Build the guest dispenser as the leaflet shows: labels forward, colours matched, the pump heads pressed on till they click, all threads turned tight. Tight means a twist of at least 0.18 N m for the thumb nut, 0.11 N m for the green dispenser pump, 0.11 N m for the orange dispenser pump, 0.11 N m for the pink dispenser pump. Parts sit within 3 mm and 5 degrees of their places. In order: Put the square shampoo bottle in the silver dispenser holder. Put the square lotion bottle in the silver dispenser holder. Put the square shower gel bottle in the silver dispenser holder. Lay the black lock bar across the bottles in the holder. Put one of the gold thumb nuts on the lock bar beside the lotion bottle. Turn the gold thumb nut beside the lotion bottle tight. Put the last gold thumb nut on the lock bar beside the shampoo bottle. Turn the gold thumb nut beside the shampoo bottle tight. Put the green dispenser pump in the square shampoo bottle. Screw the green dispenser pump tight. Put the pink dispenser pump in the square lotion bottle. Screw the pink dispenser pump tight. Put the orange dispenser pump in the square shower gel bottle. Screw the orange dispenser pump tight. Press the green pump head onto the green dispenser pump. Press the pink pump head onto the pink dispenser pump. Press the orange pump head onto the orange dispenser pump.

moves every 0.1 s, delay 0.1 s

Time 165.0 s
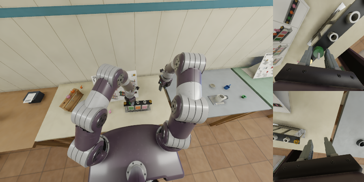C556 R560665370500600499589501546038e553557322 L490685349500600500574500433042e477567317

hold
L500499499
hold
L499500499500500500460
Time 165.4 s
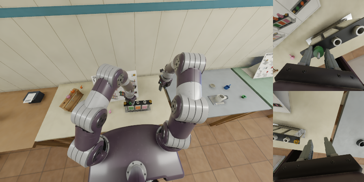C556 R560665370500600499589501546038e553557322 L490685349500600500581500442042e477567317

L499499499500500500460
L499499499500500500468
hold
L499499499500513500500
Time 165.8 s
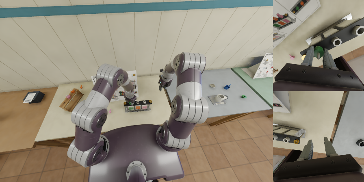C556 R560665370500600499589501546038e553557322 L490685349500600500581500442032e477567317

L499499499500537500500
L499499499500555500500
L499499499500560500500
L499499499500560499500
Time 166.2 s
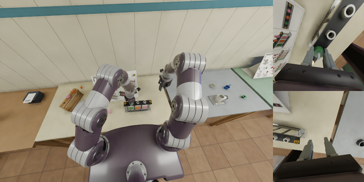C556 R560665370500600499589501546038e553557322 L490685349499600500536501407032e477567317

L499499499500561499500
Re500502501 L499499499500561500500e501499504
L499500499500560500500
L499500499500561500500
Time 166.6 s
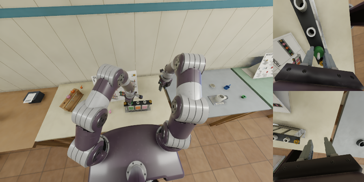C556 R560666370500600499589501546038e553558322 L490686349499600501441500420032e478567318

L499499498500561500500
L499499498500561500500
L499499499499561500500
L499499499499561501500
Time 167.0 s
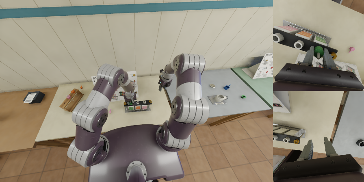C556 R560666370500600499589501546038e553558322 L490686349500600502401500485032e478567317

L500500499500561500500
L499500498500560500500
L499499498500560500500
L499499499500561500500
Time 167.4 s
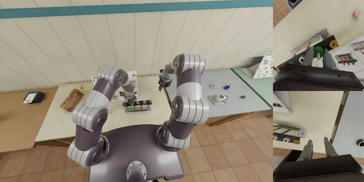C556 R560666370500600499589501546038e553558322 L490686349500600502435499576032e477567317

L499499499500561500500
L499499499500561501500
L499499498500561501500
L499499498500561500500
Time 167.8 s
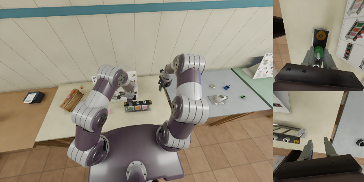C556 R560666370500600499589501546038e553558322 L490686349500600501519499598032e477568317

L499499499500560500500
L499499499500560500500
L499499499500561500500
L499500498500561500500
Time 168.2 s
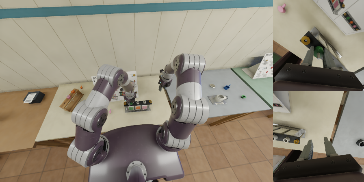C556 R560666370500600499589501546038e553558322 L490686349501600501588499547032e477568317

L499500498500561500500
L499499499500547500500
L499499499500523500500
L499499499500506500500
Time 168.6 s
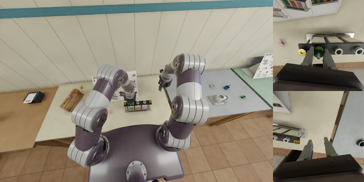C556 R560666370500600499589501546038e553558322 L490686349500600501599500485032e477568317

L499499499500501500500
hold
hold
L499499499500500500510
hold
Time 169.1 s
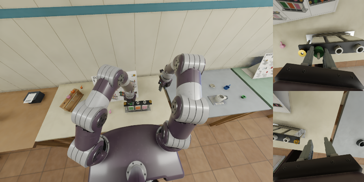C556 R560666370500600499589501546038e553558322 L490686349500600501598500483032e477568317

hold
hold
L499499498500486500500
L499499498500463500500
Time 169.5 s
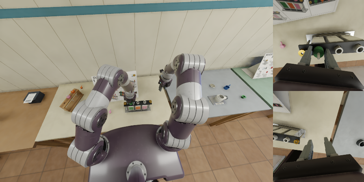C556 R560666370500600499589501546038e553558322 L490686349500600500599500485042e477568317

L499499499500446500500
L500499499500440500500
L500499499500439500500
L499499499500439500500
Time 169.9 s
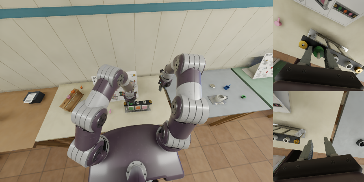C556 R560666370500600499589501546038e553558322 L490686349501600500587499549042e477568317

L499499499500439501500
L499500499500439501500
L499500499501439500500
L499499499501439500500
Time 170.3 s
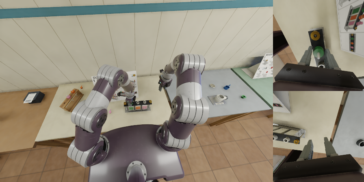C556 R560666370500600499589501546038e553558322 L490686349500600501504499600042e477568317

L499499499500439500500
L499499499500440500500
L499499499500440500500
L499499499500439500500
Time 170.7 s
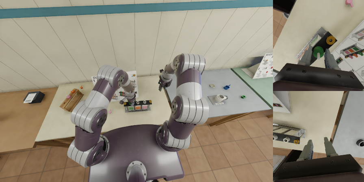C556 R560666370500600499589501546038e553558322 L490686349499600501425499566042e478568317

L499499498500439499500
L499499498501439500500
L499500499501439500500
L500500499500439500500
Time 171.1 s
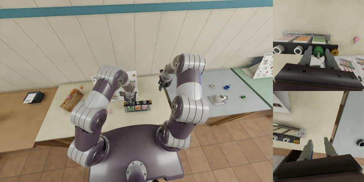C556 R560666370500600499589501546038e553558322 L490686349499600501402499482042e478568317

L499499499500439499500
L499499499501439500500
L499499499501440500500
L500499498500439500500
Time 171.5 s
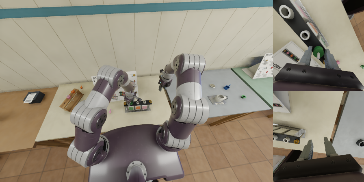C556 R560666370500600499589501546038e553558322 L490686349499600501444500417042e477568317

L500499499500453499460
L499499499501477500460
L499499499500494500468
hold
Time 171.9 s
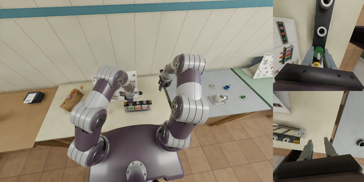C556 R560666370500600499589501546038e553558322 L490686349499600501506501400032e477568317

hold
hold
hold
hold
L499499499501524500500
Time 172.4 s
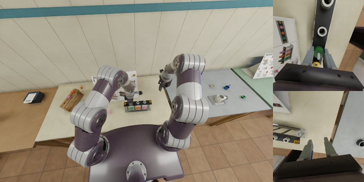C556 R560666370500600499589501546038e553558322 L490686349500600500505500400032e477568317

L499499499500547500500
L499499499500557500500
L499499499500558500500
L499499499500558500500
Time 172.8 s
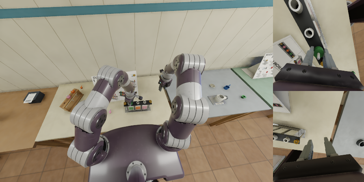C556 R560666370500600499589501546038e553558322 L490686349499600501435500424032e477568317

L499499499500557500500
L499499499500557500500
L499499499500558500500
L499499499500558500500
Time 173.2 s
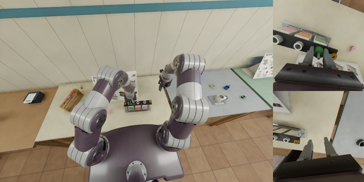C556 R560666370500600499589501546038e553558322 L490686349499600501400499499032e477568317

L500499499499558500500
L500499499499558500500
L499499498500558500500
L499499498500558500500
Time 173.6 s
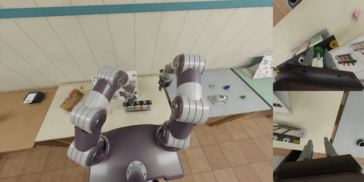C556 R560666370500600499589501546038e553558322 L490686349500600501426499567032e478568317

L499499498500559500500
L500499499500559500500
L499499499500559500500
L499499499500559500500
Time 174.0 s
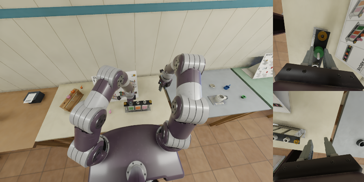C556 R560666370500600499589501546038e553558322 L490686349500600501511499599032e477568317

L499499499500560500500
L500500498500560500500
L500500498500559500500
L499500499500559500500
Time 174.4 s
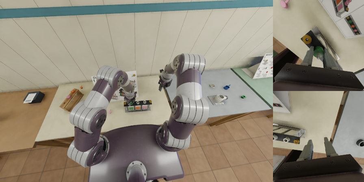C556 R560666370500600499589501546038e553558322 L490686349500600500582500557033e477569317

L499500499500557500500
L499499499500543500500
L499499499500526500500
L499499499500513499500
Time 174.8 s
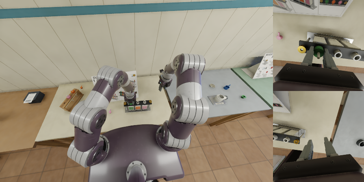C556 R560666370500600499589501546038e553558322 L490686349500600500600500500033e477569317

hold
hold
hold
R510499494500504500500 L499499499500501500512
R523499490500508500500 L499497499
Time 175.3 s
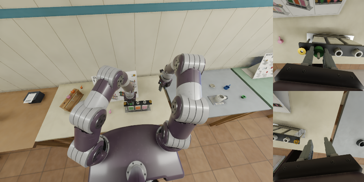C556 R560666370500600499589501546038e553558322 L490686349500600500600500496032e477569317

R536498485500511500500 L500487499
R545498482500513500500 L499476498501499500500
R549498480500515500500 L490471494501489500500
R549498480500515499500 L481472491502478500504
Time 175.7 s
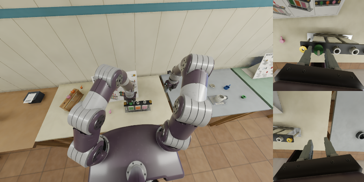C556 R574666365499600499595502532038e561557319 L490681349500600501600500496044e476565314

R547498480500515499500 L474479488503469501500
R544498482499514499500 L469487486502463501503
R535499486499511499500 L468490486502461501500
R524499490500507499500 L467490486502461502500
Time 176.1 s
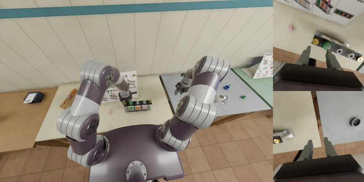C556 R596665357498600499600502508038e573558315 L478672344499600505590499544051e467554307

R512499494 L467490485502461503500
R503498497500501499500 L467490486502461503504
L468492487501461503500
L469493489501461503500
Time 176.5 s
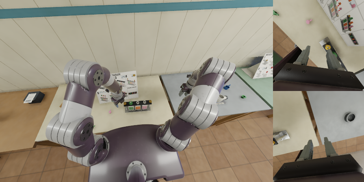C556 R600665355498600499600502504038e574558315 L465668339494600506553498585055e461550302

L471494491500461503500
L472495493500461503500
L473496495500461503500
L473498497500460502500
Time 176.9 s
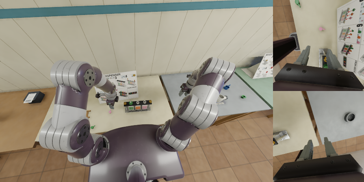C556 R600665356499600499600501504038e574558315 L455666336489599502506499600055e457549300

R499499499 L474499500499461501500
L475499501499461501500
L475499501499461501500
L476499501500461501500
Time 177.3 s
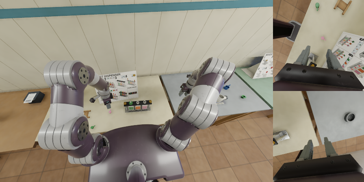C556 R600665356499600499600501504038e574558315 L444665335489599494450499587055e451550302

L476500501500462501500
L476500502500462501500
L476499502499462501500
L476499502500462500500
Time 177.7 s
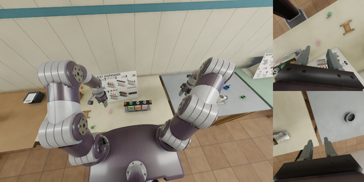C556 R600665356499600499600501504038e574558315 L433665336494599488408499539055e443552305

L476499503500462500500
L478500503500464500500
L486500502500478501500
L494499500500492501500
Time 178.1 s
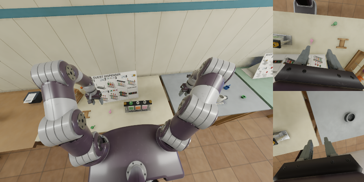C556 R600665356499600499600501504038e575558315 L424665338501599487400500491055e437554305

hold
hold
hold
hold
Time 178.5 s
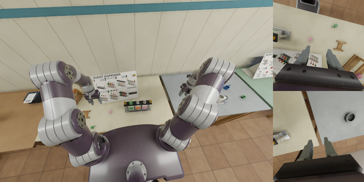C556 R600665356499600499600501504038e574558315 L423665338502599487401499484055e436554305

hold
R498499499
hold
hold
hold
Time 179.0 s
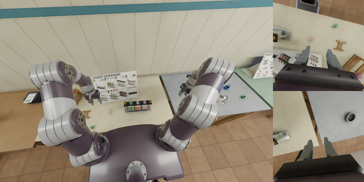C556 R600665356499600499600501504038e574558315 L423665338501599487401499484055e436554305

L490500501500484500500
L480500503500468500500
L476500503500462500500
L475499504501462500500
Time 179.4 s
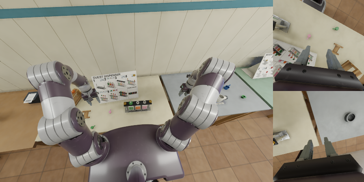C556 R600665356499600499600501504038e574558315 L416665339506599488414499450055e431555306

L475499504500462499500
L476499504499462499500
L477499504499462498500
L477499504499462497500
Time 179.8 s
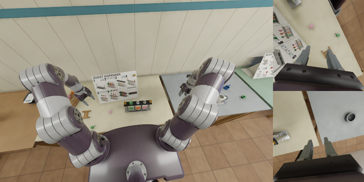C556 R600665356499600499600501504038e574558315 L406665341514599493454500411055e423558305

L476499505499462495500
L476500505499462493500
L476499505500463492500
L476499506502463491500
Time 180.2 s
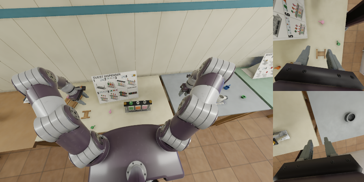C556 R600665356499600499600501504038e575558315 L397665343524597501503500400055e416561304

L475499508503463490500
L474500509504463491500
L471502511505463493500
L468503512506463494500
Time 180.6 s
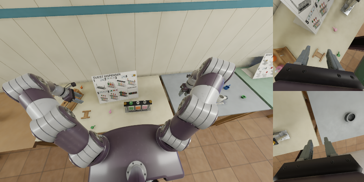C556 R600665356499600499600501504038e575558315 L385665348531592524560500420055e405566300

L465504514506463496500
L462506515505462497500
L459508516505462498500
L458509516504462500500
